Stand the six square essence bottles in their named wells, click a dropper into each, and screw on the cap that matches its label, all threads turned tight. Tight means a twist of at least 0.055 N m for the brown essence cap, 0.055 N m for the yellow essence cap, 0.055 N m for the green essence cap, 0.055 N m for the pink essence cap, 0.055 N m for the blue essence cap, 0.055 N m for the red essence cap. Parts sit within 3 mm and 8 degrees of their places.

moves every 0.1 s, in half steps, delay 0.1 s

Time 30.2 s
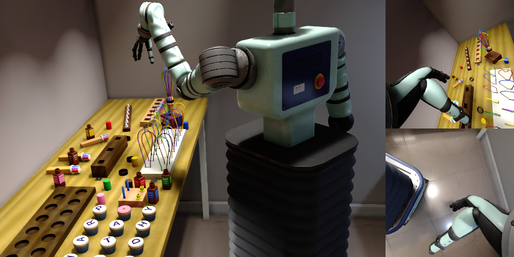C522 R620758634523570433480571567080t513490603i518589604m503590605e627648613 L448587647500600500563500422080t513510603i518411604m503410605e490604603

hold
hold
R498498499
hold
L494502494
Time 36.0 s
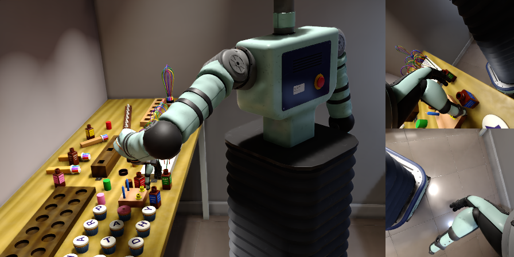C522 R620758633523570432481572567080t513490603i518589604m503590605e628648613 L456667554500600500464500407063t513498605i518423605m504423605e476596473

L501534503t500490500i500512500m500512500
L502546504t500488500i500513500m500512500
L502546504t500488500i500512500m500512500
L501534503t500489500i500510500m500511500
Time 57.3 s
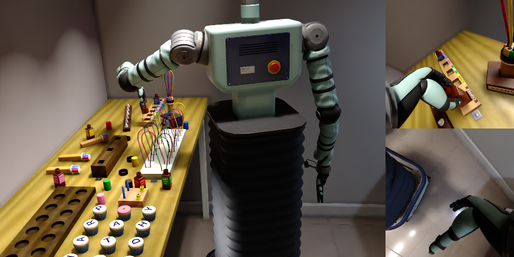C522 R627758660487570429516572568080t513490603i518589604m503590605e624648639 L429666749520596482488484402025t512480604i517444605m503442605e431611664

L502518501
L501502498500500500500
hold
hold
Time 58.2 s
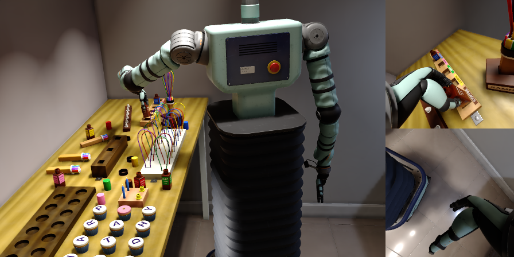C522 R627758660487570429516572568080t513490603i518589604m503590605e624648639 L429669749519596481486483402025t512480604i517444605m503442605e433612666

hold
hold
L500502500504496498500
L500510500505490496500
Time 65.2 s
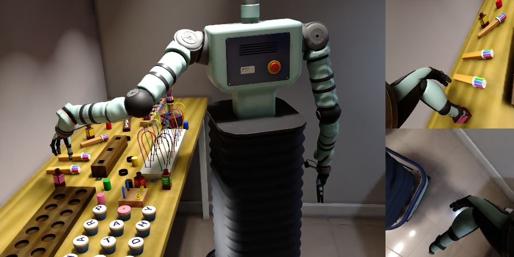C522 R627758660487570430516571568080t513490603i518589604m503590605e624648639 L366665603500600501581501442063t512499604i517423605m503423605e450604565

L484516470497490501500
L493508488497496501500
hold
hold
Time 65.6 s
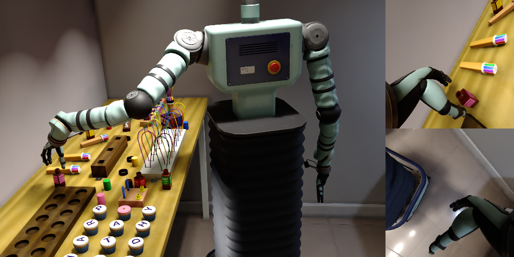C522 R627758660487570430516571568080t513490603i518589604m503590605e624648639 L362668596500600500585500447063t512499604i517423605m503423605e449605566

hold
hold
L501498506
hold
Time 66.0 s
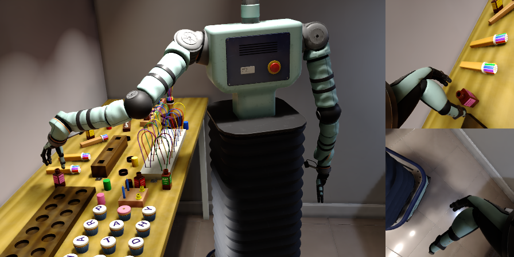C522 R627758660487570430516571568080t513490603i518589604m503590605e624648639 L363668597500600500585500447063t512499604i517423605m503423605e449605566

L501496506
hold
hold
L502520504500496500500t500497500i500502500m500502500
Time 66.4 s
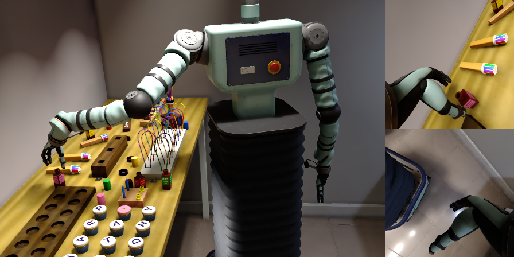C522 R627758660487570430516571568080t513490603i518589604m503590605e624648639 L362668597500600500585500447063t512499604i517423605m503423605e449605566

L501542506500494500500t500492500i500507500m500508500
L499546504t500488500i500512500m500512500
L499540504500498500500t500488500i500511500m500512500
L501524503t500489500i500512500m500512500
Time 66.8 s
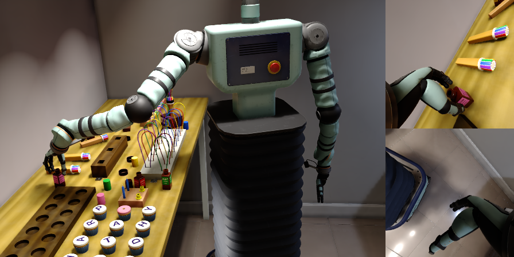C522 R627758660487570430516571568080t513490603i518589604m503590605e624648639 L362678598500600500587500450042t512488604i517434605m503434605e449611570

L502510501t500490500i500510500m500510500
Lt500492500i500506500m500505500
L503496502t500497500i500504500m500504500
L502494504t501498499i500503499m500501499
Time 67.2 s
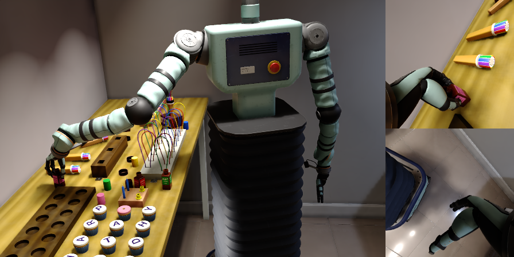C522 R627758660487570430516571568080t513490603i518589604m503590605e624648639 L362679598500600500587500450027t512481605i517442606m503442606e449612571

L501490503t501491498i500508498m501504499
L501478503t501484496i500511497m501505498
L502464501500504500500t501483495
L502448501500518500500t501482495i499512497m500507498
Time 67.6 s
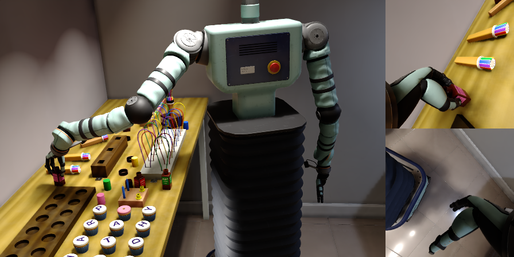C522 R627758660487570430516571568080t513490603i518589604m503590605e624648639 L362676598500600500586500449024t513480604i518444605m504443605e449609569

L501434503500536500500
L502420504500554500500
L502410501500568500500t502483495
L501412503500574500500
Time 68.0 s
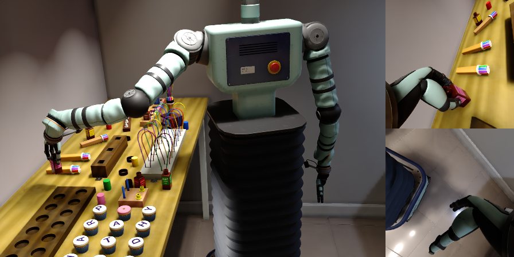C522 R627758660487570430516571568080t513490603i518589604m503590605e624648639 L362662598500600500566500425024t512480604i517444606m504443605e447604568

L499420504500570500500
L501438503500556500500
L502456504500540500500
L502476504500522500500
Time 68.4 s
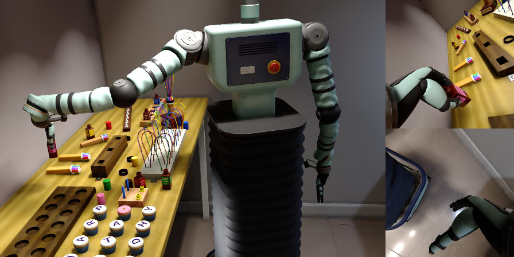C522 R627758660487570430516571568080t513490603i518589604m503590605e624648639 L362646598500600500521500402024t513480604i517444606m504443605e437595572

hold
hold
hold
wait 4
B503499497
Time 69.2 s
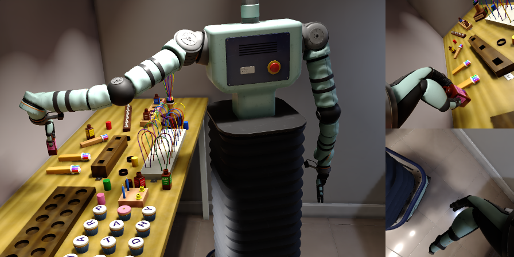C522 R627758660487570430516571568080t513490603i518589604m503590605e624648639 L362645598500600500519500402024t513480604i517444606m504443605e436595573

B513498490
L504496505 B526495479
L503496514498500499500 B538492469
B548489461
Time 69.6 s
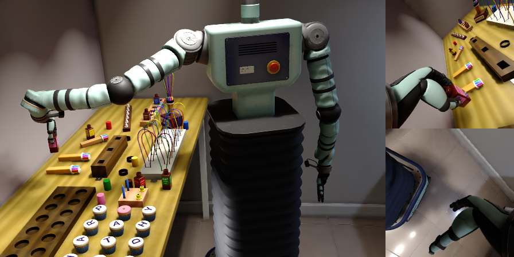C522 R629758663484570431519571568080t513490603i518589604m503590605e624648646 L361646612500600501514501401024t513480604i517444606m504443605e433595590

L503494514 B555488456
B558487453
B558486452
B555487454
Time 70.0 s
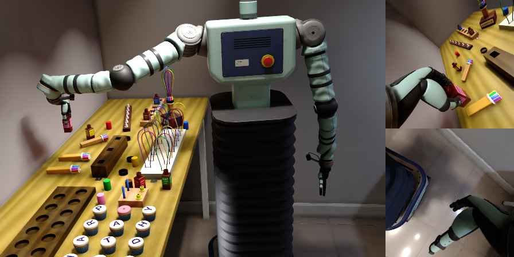C522 R634758678475570433528572564080t513490603i518589604m503590605e628648660 L362646666500600500500500400024t513480604i517444606m504443605e430595633

B548489459
B539491467
Lt500483495i500512496 B528494477
B516497488
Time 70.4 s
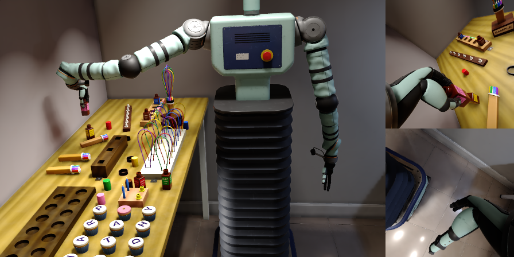C522 R640758687468569436535572560080t513490603i518589604m503590605e631648668 L369645705500600500490500401024t513480604i517444606m504443605e432595659

hold
hold
hold
hold
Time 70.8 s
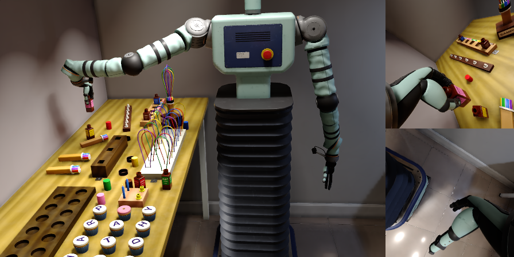C522 R641758689466570437536571560080t513490603i518589604m503590605e631648670 L370646711500600500487500401024t512481604i517444605m504443605e432595665

hold
hold
Lt502482496i500511497
hold
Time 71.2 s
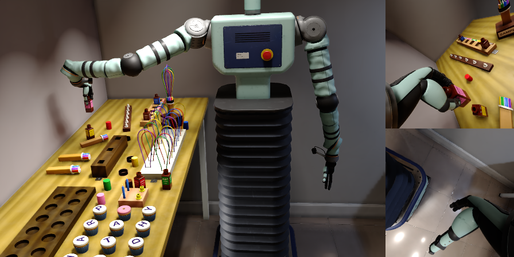C522 R641758689466570437536572560080t513490603i518589604m503590605e632648671 L370646711500600500487500401024t512481604i517444605m504443605e432595665

hold
hold
L512498515498500499500
L523498530495500497500
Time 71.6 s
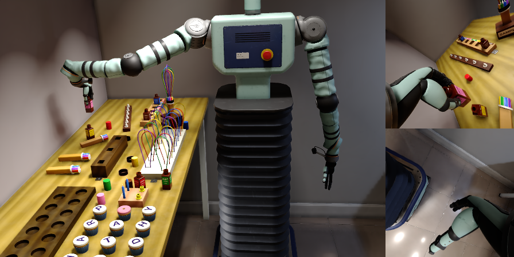C522 R641758689466570437536571560080t513490603i518589604m503590605e631648670 L370646711501600500488500401024t512481604i518444605m504443605e432595665

L535500545495500497500
L547502560496500495500t503483496m500506498
L557504574496500495500
L563506582496500495500
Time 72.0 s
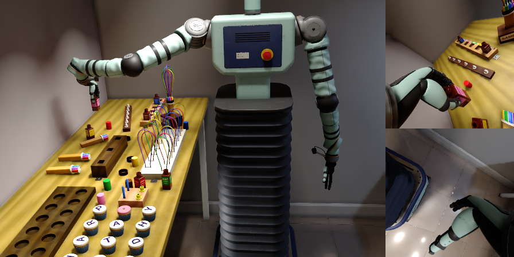C522 R641758689466570437536571560080t513490603i518589604m503590605e631648670 L379647722504600496488496401024t512481605i518444605m504443605e433596664

L568506586496500495500
L569506588496500495500
L569506588496500495500
L569506588496500495500
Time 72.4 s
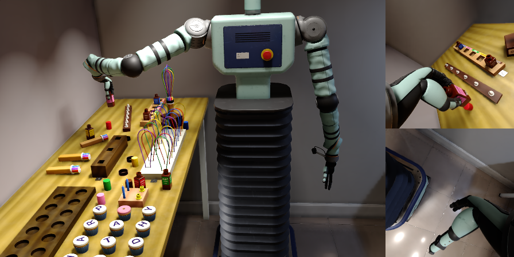C522 R641758689466570437536571560080t513490603i518589604m503590605e631648670 L393649741507599492487493401024t513481605i518444605m503443605e431596668

L569506588497500493500
L567508587497500493500
L567508587496500495500
L567510587496502495500
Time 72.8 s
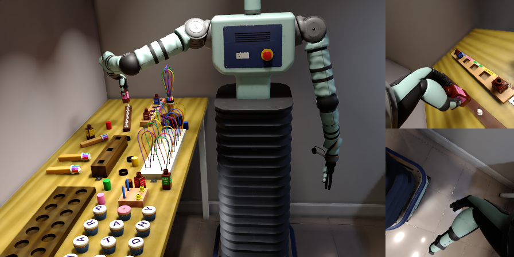C522 R641758689466570437536571560080t513490603i518589604m503590605e631648670 L408652760511599489487490401024t513481605i518444605m503443605e428596679

L568512586496500495500
L568514586496500495500
L566520585496500495500
L563526582498500496500
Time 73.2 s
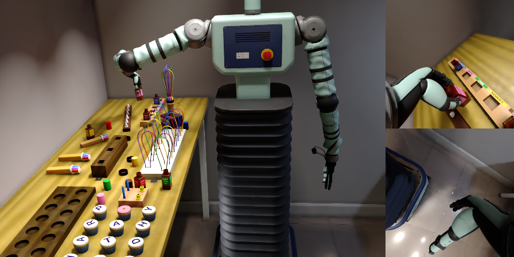C522 R641758689466570437536572560080t513490603i518589604m503590605e631648670 L421655776514598485486487402024t513481605i518444605m503443605e426597690

L554536571498500496500t501484496i499510497
L544546558496500495500
L529544536496500495500
L513534516498500496500t502483495i500511497
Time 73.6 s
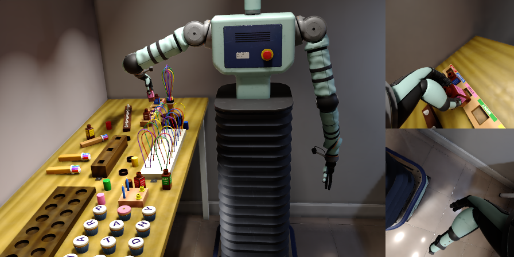C522 R641758689466570437536572560080t513490603i518589604m503590605e631648670 L433664792518597482486484402024t513481605i517444605m503444605e428604706

L505516503498500499500
L503502499
hold
Lt501482495
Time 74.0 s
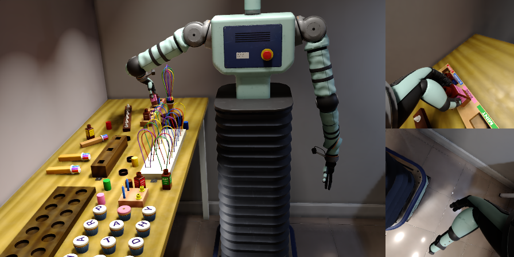C522 R641758689466570437536572560080t513490603i518589604m503590605e631648670 L435669794519596480485483403024t513481604i518444605m503443605e430608710

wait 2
L501496498
L499494497
hold
L501496498
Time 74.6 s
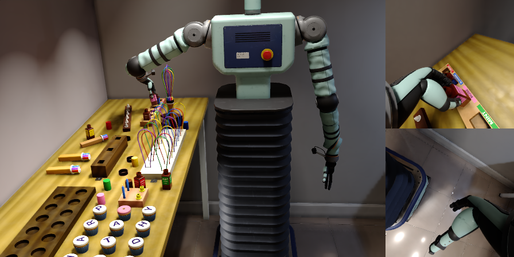C522 R641758689466570437536572560080t513490603i518589604m503590605e631648670 L434669794519596480485483403024t513480604i518444605m503443605e430608710

hold
hold
L501506506498500499500
L501516510
L501514510498500499500
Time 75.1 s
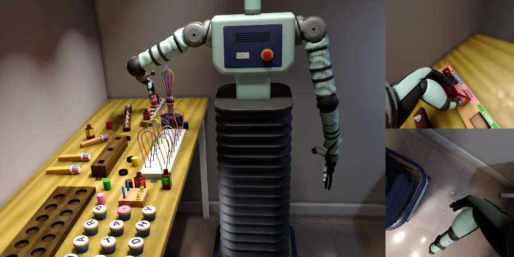C522 R641758689466570437536572560080t513490603i518589604m503590605e631648670 L434670794520596480485483403024t513480604i518444605m503443605e431608710

L498508506
L498506506502500501500
L499504504505500503500
L504504498509500511500
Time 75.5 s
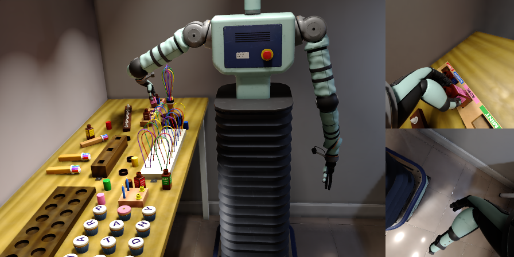C522 R641758689466570437536572560080t513490603i518589604m503590605e631648670 L434673796520596480485483403024t513480604i518444605m503443605e433611713

L508506491517500518500
L513508487520500520500
L513510487521500519500
L511512491516500515500
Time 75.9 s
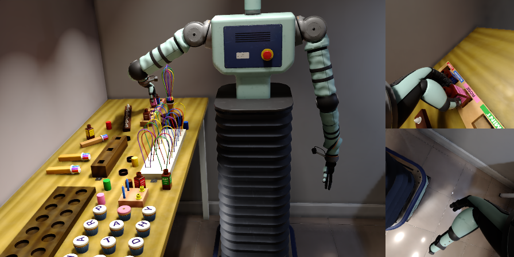C522 R641758689466570437536572560080t513490603i518589604m503590605e631648670 L435676795507599492487493401024t513480604i518444605m503443605e432613704

L509512494511500509500
L505506496
hold
hold
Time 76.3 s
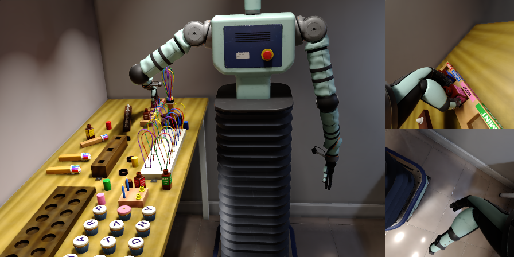C522 R641758689466570437536572560080t513490603i518589604m503590605e631648670 L436678794501600499487500401024t513480604i518444605m503443605e433614701

L500500500t501487497i499509498m500505499
L500498500t500495499i500503499m500502499
Lt500501500i500499500m500499500
L503494499t500501500i500499500m500499500
L503484499t500501500i500498500m500498500
L502472501t500502500i500498500m500497500
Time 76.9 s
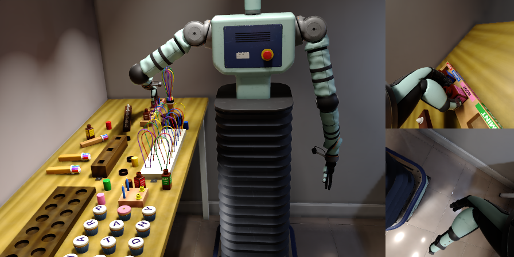C522 R641758689466570437536572560080t513490603i518589604m503590605e631648670 L436677794501600499487499401028t513483604i518442606m503442605e433614701

L500454500500492500500t500505500i500493500m500494500e490484493
L499442494500486500500t500510500i500489500m500489500e487478487
L487446480500486500500t500514500i500485500m500485500e484470473
L470458461500486500500i500487500m500487500e486468460
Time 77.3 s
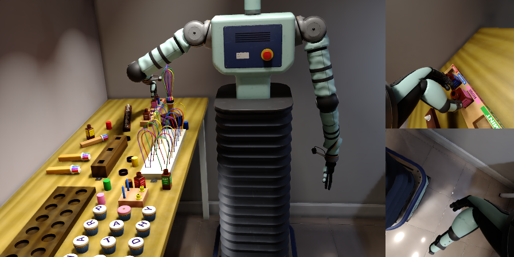C522 R641758689466570437536572560080t513490603i518589604m503590605e631648670 L436669793501600499492499400039t513487605i518435606m503436605e431610699

L453474440500484500500
L440482427499480502500
L436486422499476502500
L438488420500476500500
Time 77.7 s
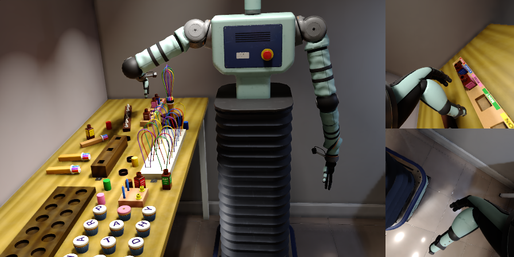C522 R641758689466570437536572560080t513490603i518589604m503590605e631648670 L424662779501600499508499400063t513498604i518423606m503423605e429602683

L439492421500478500500
L436494422499478502500e516490439
L436496422499476502500
L436496422499476502500
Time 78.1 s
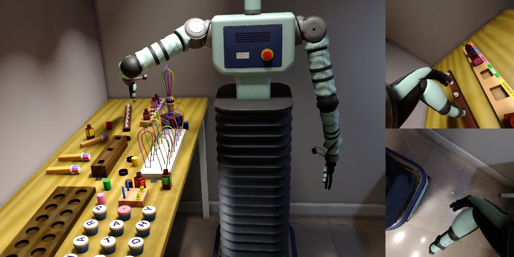C522 R641758689466570437536571560080t513490603i518589604m503590605e631648670 L409661761501600500525500403063t513498604i518423606m503423605e432598669

L436496422499476502500
L436498422499476502500
L438500423499478502500e525508462
L436500422499476502500e529522467
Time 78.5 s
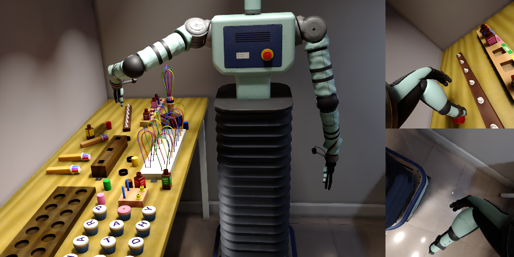C522 R641758689466570437536571560080t513490603i518589604m503590605e631648670 L397661746501600500541499409063t513498604i518423606m503423605e435596661

L439502421500476500500e525518473
L438504423500476500500e525524480
L436506422499476502500e520524487
L438508423499476502500
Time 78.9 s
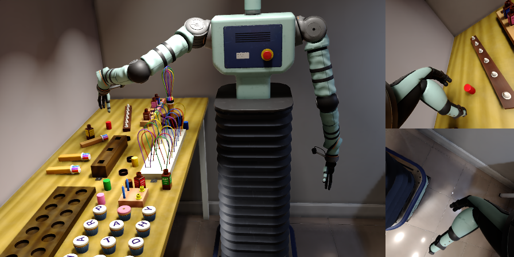C522 R641758689466570437536571560080t513490603i518589604m503590605e631648670 L382662728501600500556500417063t513498604i518423606m503423605e441601655

L443510431499478502500
L450514441499480502500
L467518459499482502500
L481520478498488503500
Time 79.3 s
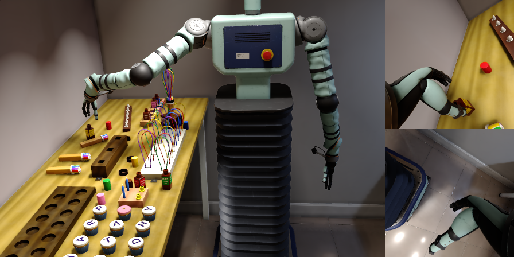C522 R641758689466570437536571560080t513490603i518589604m503590605e631648670 L368665711501600501571500429063t513498604i518423606m503423605e442604655

L491510492499494502500
L500500500
hold
L502496501499500502500
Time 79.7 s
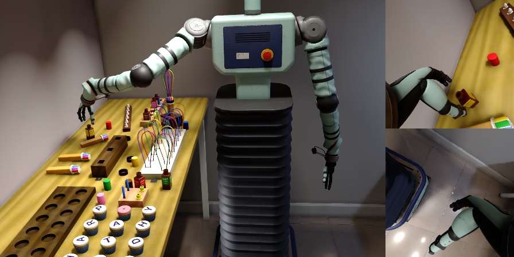C522 R641758689466570437536571560080t513490603i518589604m503590605e631648670 L366668708501600500574500432063t513498604i518423606m503423605e442605655

hold
hold
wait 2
L502496504
L504496505
